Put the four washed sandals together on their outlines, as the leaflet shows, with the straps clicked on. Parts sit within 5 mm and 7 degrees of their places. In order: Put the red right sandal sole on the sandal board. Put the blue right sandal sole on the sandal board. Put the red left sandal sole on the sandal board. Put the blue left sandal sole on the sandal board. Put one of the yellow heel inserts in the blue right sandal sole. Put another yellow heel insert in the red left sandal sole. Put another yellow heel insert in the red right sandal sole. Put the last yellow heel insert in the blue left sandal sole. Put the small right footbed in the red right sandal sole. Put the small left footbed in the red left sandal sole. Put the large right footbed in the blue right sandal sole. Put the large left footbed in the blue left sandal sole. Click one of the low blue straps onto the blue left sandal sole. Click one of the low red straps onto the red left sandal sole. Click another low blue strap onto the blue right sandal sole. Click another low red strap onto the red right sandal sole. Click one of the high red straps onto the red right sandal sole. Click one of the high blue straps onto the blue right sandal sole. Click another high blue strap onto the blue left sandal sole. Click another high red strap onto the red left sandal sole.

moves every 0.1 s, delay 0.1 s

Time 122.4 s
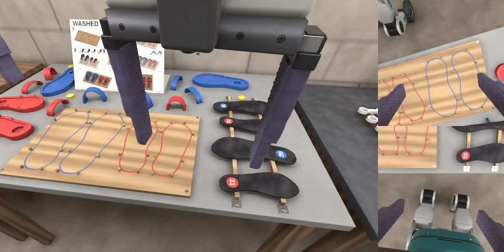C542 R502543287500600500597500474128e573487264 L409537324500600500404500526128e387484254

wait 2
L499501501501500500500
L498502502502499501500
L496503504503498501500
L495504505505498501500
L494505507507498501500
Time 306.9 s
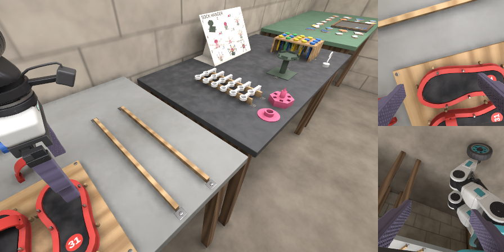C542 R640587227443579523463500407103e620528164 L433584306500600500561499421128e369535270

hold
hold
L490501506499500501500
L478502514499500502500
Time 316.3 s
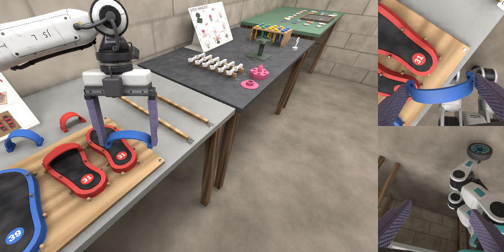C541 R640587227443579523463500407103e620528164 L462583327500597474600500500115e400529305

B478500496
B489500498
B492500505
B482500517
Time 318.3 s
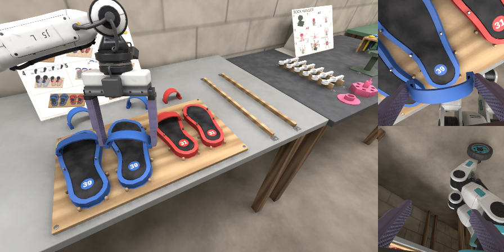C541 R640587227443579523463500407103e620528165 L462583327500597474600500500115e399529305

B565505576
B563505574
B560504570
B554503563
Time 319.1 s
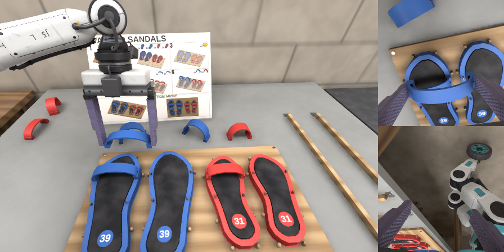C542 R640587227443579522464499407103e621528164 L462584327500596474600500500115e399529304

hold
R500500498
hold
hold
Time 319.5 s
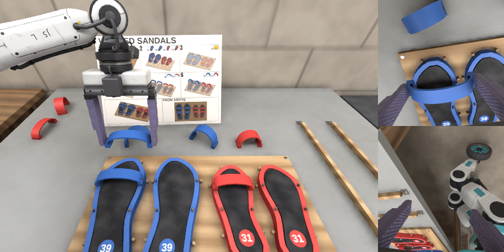C542 R640587227443579522464500407103e620528164 L462583327500596474600500500115e400529305

hold
hold
hold
L510498495
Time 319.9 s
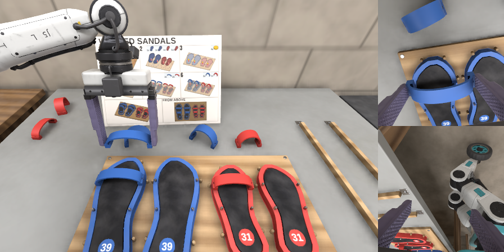C542 R640587227443579522463500407103e620528164 L462583327500597474600500500115e400529305

L521497488
L534500481
L544505477
L545513476
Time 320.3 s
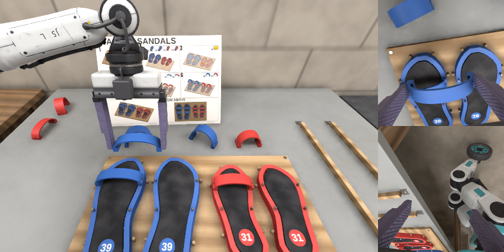C542 R640587227443579522463500407103e620528164 L471583322499597474600501500115e404529307

L541519478
L531520483
L521517488
L512510493500499499500
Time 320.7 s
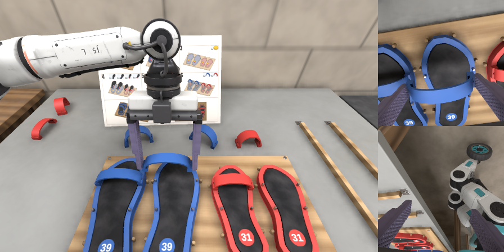C542 R640587227443579522463500407103e620528164 L488590313499597474600501500115e416531313

L506505497
hold
hold
hold
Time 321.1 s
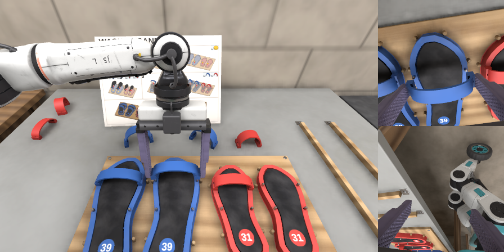C542 R640587227443579522463500407103e620528164 L492593311500597474600500501115e418532313

L499506501
L499513501
L500515501
L500513501
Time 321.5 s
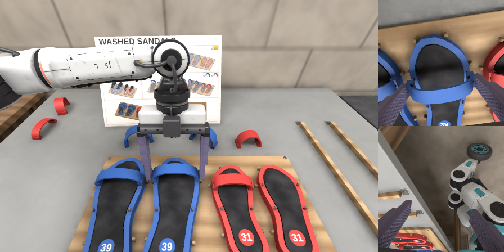C542 R640587227443579522463500407103e620528164 L491597311500596474600500501115e418534313

L500512500
L500512500
L500511500
L500513500
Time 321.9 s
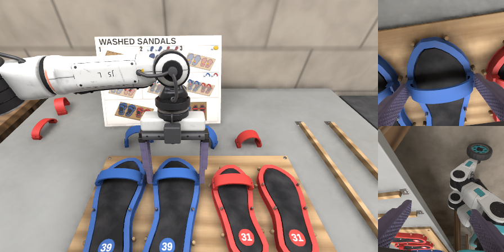C541 R640587227443579522463500407103e620528164 L492600312500596474600500500115e418536314

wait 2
L500510500
L500507500
L500504500e497497499
L500502500
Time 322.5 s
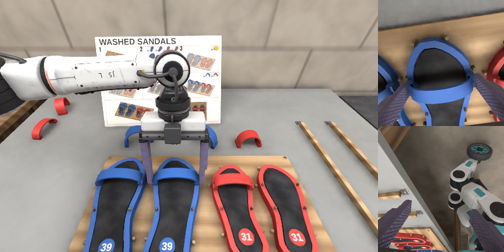C541 R640587227443579522463500407103e620528164 L492601312500597474600500500115e418536314

hold
hold
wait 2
L500500500
hold
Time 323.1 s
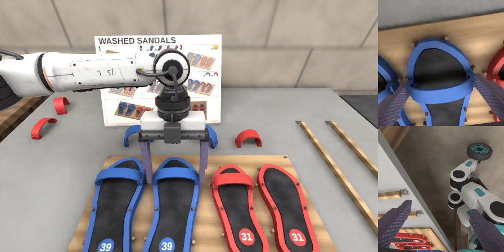C542 R640586227443579522463500407103e620528164 L491600311500597474600500500115e418534313

hold
hold
L500500500500500500510
L500500500500500500507
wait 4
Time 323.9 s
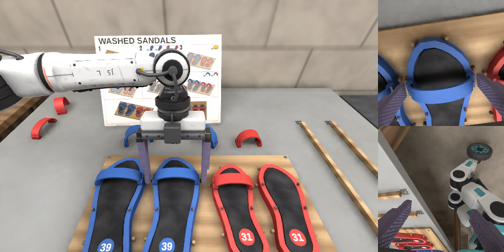C542 R640586227443579522463500407103e620528164 L491600311500597474600500500122e418534313

L500496500
L500485500
L499475500
L497469501
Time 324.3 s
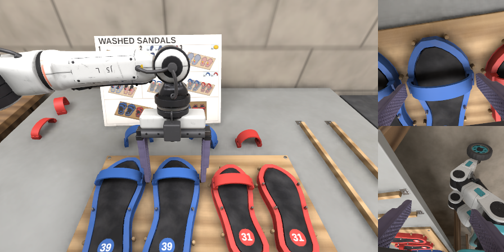C542 R640586227443579522463500407103e620528164 L491597311500597474600500500122e418533313

L491471504501500500500
L478480510503500500500
L465489516504501500500
L453496522506501500500
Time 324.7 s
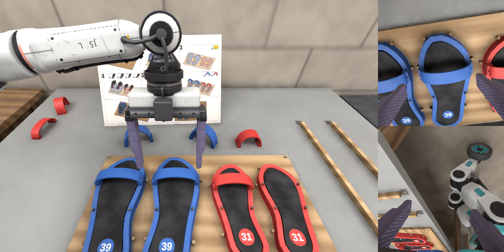C542 R640586227443579522463500407103e620528164 L486586314500597476600500501122e414528311

L445501524507501500500
L442502525507501500500
L443502525507501500500
L443503526507501501500
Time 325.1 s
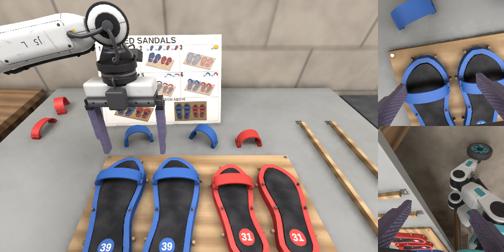C542 R640586227443579522463500407103e620528164 L464585324501599486600499499122e396530302

L443503526507501501500e469504472
L443502526507501501500e472502471
L443501525508501500500
L443501525508500500500
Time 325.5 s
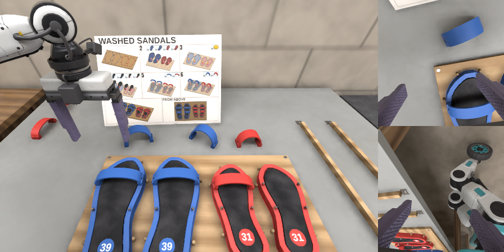C542 R640586227443579522463500407103e620528164 L439586335501600496600499497122e382531290

L443502526508500501500
L444502526507501501500
L444501526507501500500
L443501526508500500500
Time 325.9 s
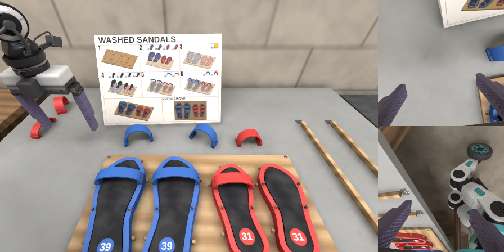C542 R640585227443579522463500407103e620528164 L414586346501600507600499496122e374534279

L443502526508500501500
L444502526508501501500
L447501525507501500500
L453501521507500500500
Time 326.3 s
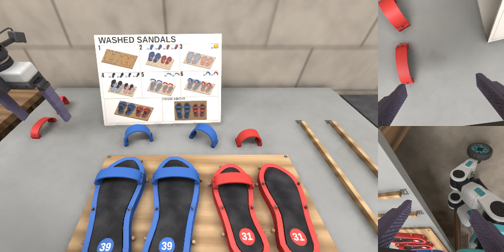C542 R640585227443579522463500407103e620528164 L389587357501598518600500495122e371536273

L464501517506500500500e500497499
L477500512504500501500
L488499507
L496500503
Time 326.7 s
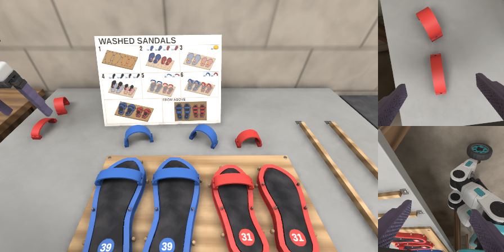C542 R640586227443579522463500407103e620528164 L372588364502597525600499495122e371536273

L499500502501500500500
hold
hold
L501500500
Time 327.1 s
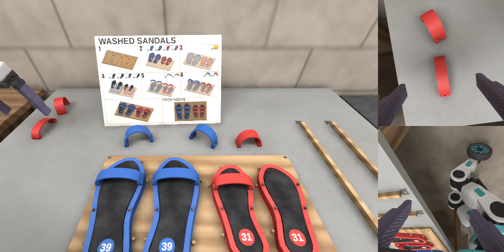C542 R640586227443579522463500407103e620528164 L371588365502597526600500495122e371536273

L501500500500500500460
L501504502500500500460
L501509505500500500460
L501511506
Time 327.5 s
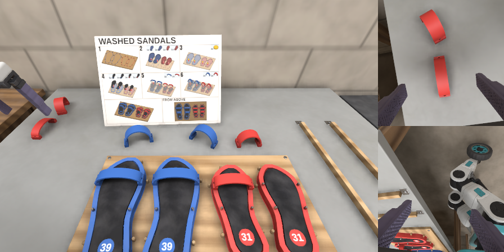C542 R640586227443579522463500407103e620528164 L371588365502596526600500495122e371536273

L501512505500500500460
L501512504500499500460
L501514504500499500467
L501518504
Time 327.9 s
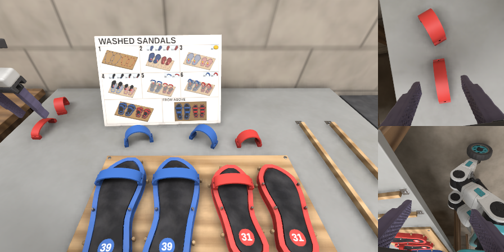C542 R640586227443579522463500407103e620528164 L372594367501597526600500495060e372537275

L500523502
L500521501
L500515500
L500508500
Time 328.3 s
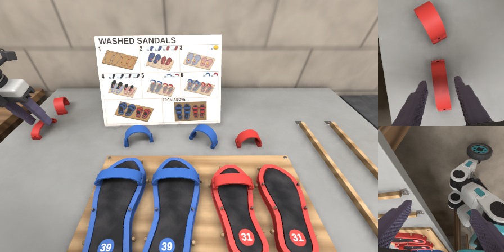C542 R640586227443579522463500407103e620528164 L372602368501597526600500495048e372538276

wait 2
L500500500500500500460
L500500500500500500460
L500500500500500500460
hold
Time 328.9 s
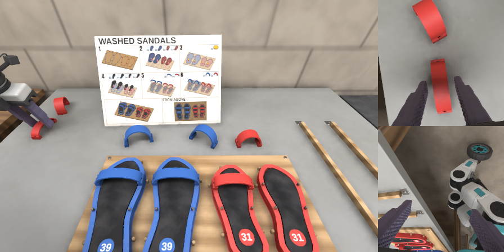C542 R640586227443579522463500407103e620528164 L372604368501597526600500495048e372538276

hold
L500500500500500500471
L500499500
L501491500
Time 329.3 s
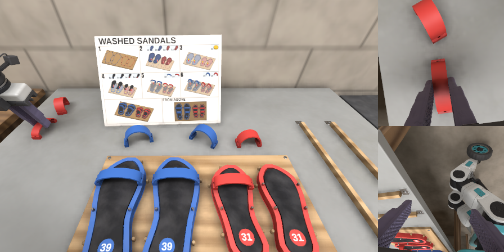C542 R640586227443579522463500407103e620528164 L372604368501597526600500495025e372538276

L502479500500501500500
L510469497500503500500
L522465493500505500500
L537470487500509501500
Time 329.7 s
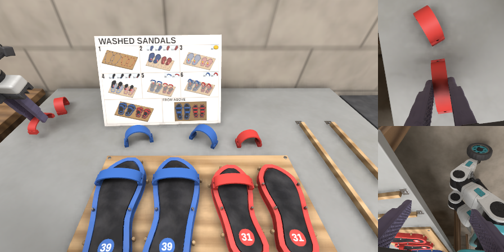C542 R640586227443579522463500407103e620528164 L374596368502596526600500493025e372537275

L550478482499512500500
L558485480499514500500
L561489479499515499500
L562491479499515499500
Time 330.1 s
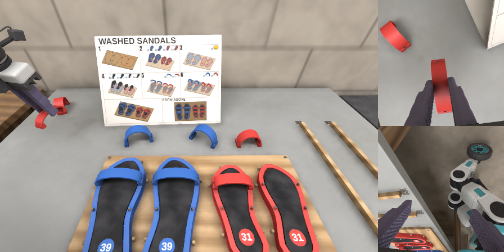C542 R640586227443579522463500407103e620528164 L394586361505596526597501477025e371536273

L562492479499515499500e505495507
L562492479499516499500e507492511
L563491479499516499500
L562491478499515499500
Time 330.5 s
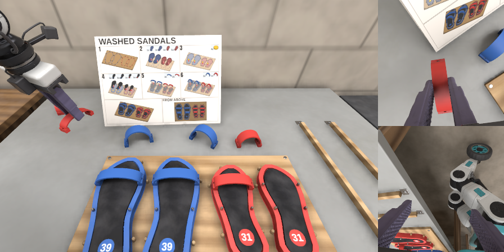C542 R640586227443579522463500407103e620528164 L421582352511597524590501456025e372534276

L562492478499515499500
L561491478500515499500
L561491479500515500500
L561491479500515499500
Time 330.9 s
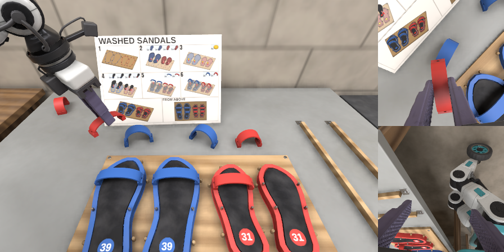C542 R640586227443579522463500407103e620528164 L448578343516597520577501437025e378531286

L561491479499515499500e530488529
L561491478499515499500e534485528
L561492478500515500500
L561495478500515499500
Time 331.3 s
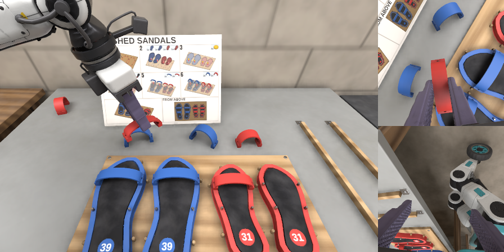C542 R640586227443579522463500407103e620528164 L474573333520597516561500421025e392526299

L561499478500515499500
L560503478500514499500
L560506478500514499500e550495518
L560510478500514499500e551495514
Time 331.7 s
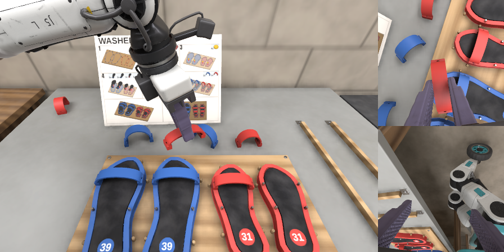C542 R640586227443579522463500407103e620528164 L501573324523597511542500409025e412522310

L559512478500513499500e553500511
L559515478500513499500
L558517478500513499500
L556519479501512499500
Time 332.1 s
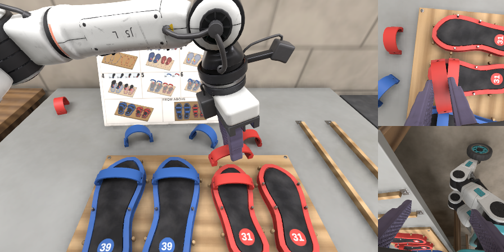C542 R640586227443579522463500407103e620528164 L527578314524597505522500403025e436522315

L554520480501512499500
L546518483500510499500
L535514487500507499500
L522508493500505498500
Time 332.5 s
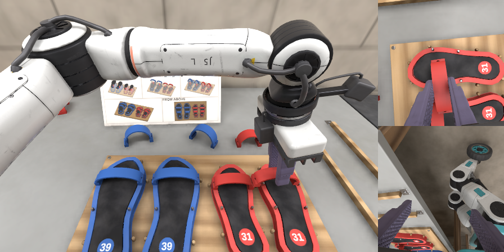C542 R640586227443579522463500407103e620528164 L550586305525597501505500400025e459526314

L511504497
L504502499
hold
hold
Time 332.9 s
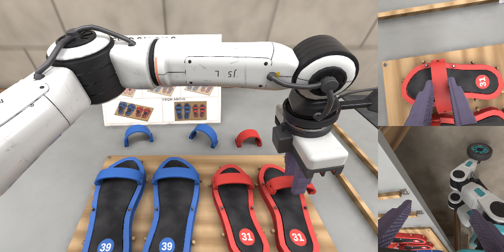C542 R640586227443579522463500407103e620528164 L557589302526597500500500400025e464528312

hold
L500502510
L500504518501500501500
L500507516
